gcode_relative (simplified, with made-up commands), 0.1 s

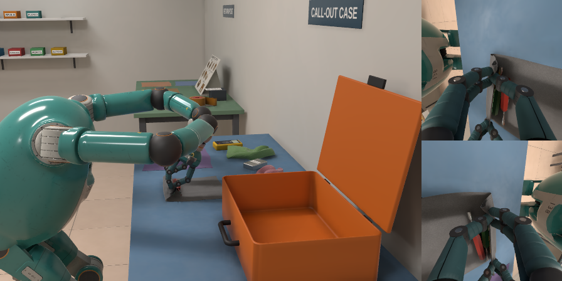R 425 -102 848, -51 0 -86, -86 0 51, 0, tips 0 -6 146, 12 3 147, -12 4 146. L 426 44 846, -51 0 -86, 86 0 -51, 0, tips 0 5 145, 12 -6 146, -12 -6 147. Base. Camera 346 -1591 1419, 13 95 -27, 99 -14 -1

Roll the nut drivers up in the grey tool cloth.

T1 G91 G1 X1.8 Y0.1 Z-1.1 A0.0 B0.6 C0.0 S0.0
T2 G91 G1 X1.9 Y0.2 Z-1.0 A0.0 B0.5 C0.0 S0.0
